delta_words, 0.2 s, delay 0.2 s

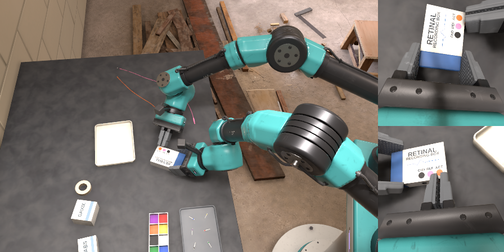R -76 1002 677, -30 52 -80, -94 0 35, 3. L -20 1003 607, -75 61 28, 35 0 94, 65. Camera 1029, 1 80 60, 100 -1 0

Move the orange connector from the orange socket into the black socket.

R right 1 away 4 close 3 L right 0 tipaway 0 close 10
